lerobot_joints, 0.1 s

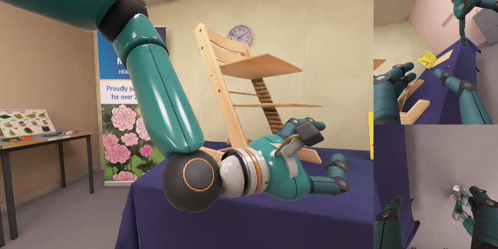R joints 80 78 -54 106 91 -92 -152, 479 -302 181, 0 0 -100, -95 -33 0, 126, tips 0 -75 146, 12 74 147, -12 74 147. L joints 119 38 -134 121 137 79 12, 505 -43 225, 69 -72 4, -49 -51 -71, 38, tips 0 6 144, 12 -51 147, -12 -48 147. Torso joints 436. Base. Head 29 5. Camera 184 45 298, 87 49 -9, 49 -87 0
{"right_j1.pos": 80.3, "right_j2.pos": 78.1, "right_j3.pos": -54.3, "right_j4.pos": 106.2, "right_j5.pos": 91.3, "right_j6.pos": -91.9, "right_j7.pos": -151.9, "right_grip.pos": 100, "right_thumb_x.pos": 0.0, "right_thumb_y.pos": -74.9, "right_thumb_z.pos": 145.6, "right_index_x.pos": 11.5, "right_index_y.pos": 73.7, "right_index_z.pos": 146.7, "right_middle_x.pos": -11.5, "right_middle_y.pos": 73.6, "right_middle_z.pos": 146.7, "left_j1.pos": 118.9, "left_j2.pos": 38.3, "left_j3.pos": -134.3, "left_j4.pos": 121.2, "left_j5.pos": 137.0, "left_j6.pos": 78.5, "left_j7.pos": 12.5, "left_grip.pos": 30, "left_thumb_x.pos": 0.0, "left_thumb_y.pos": 5.5, "left_thumb_z.pos": 143.6, "left_index_x.pos": 11.5, "left_index_y.pos": -50.9, "left_index_z.pos": 146.7, "left_middle_x.pos": -11.5, "left_middle_y.pos": -47.6, "left_middle_z.pos": 146.7, "t1.pos": 435.9, "forward.pos": 0.0, "left.pos": 0.0, "turn_left.pos": 0.0, "pan.pos": 29.2, "tilt.pos": 5.4}

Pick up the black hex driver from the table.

{"right_j1.pos": 80.3, "right_j2.pos": 78.1, "right_j3.pos": -54.3, "right_j4.pos": 106.3, "right_j5.pos": 91.3, "right_j6.pos": -91.9, "right_j7.pos": -151.9, "right_grip.pos": 100, "right_thumb_x.pos": 0.0, "right_thumb_y.pos": -74.9, "right_thumb_z.pos": 145.6, "right_index_x.pos": 11.5, "right_index_y.pos": 73.6, "right_index_z.pos": 146.8, "right_middle_x.pos": -11.5, "right_middle_y.pos": 73.6, "right_middle_z.pos": 146.8, "left_j1.pos": 118.9, "left_j2.pos": 38.3, "left_j3.pos": -134.3, "left_j4.pos": 121.2, "left_j5.pos": 137.0, "left_j6.pos": 78.5, "left_j7.pos": 12.5, "left_grip.pos": 30, "left_thumb_x.pos": 0.0, "left_thumb_y.pos": 6.4, "left_thumb_z.pos": 144.4, "left_index_x.pos": 11.5, "left_index_y.pos": -50.5, "left_index_z.pos": 146.8, "left_middle_x.pos": -11.5, "left_middle_y.pos": -47.6, "left_middle_z.pos": 146.7, "t1.pos": 435.9, "forward.pos": 7.8, "left.pos": -18.0, "turn_left.pos": 1.6, "pan.pos": 29.2, "tilt.pos": 5.4}
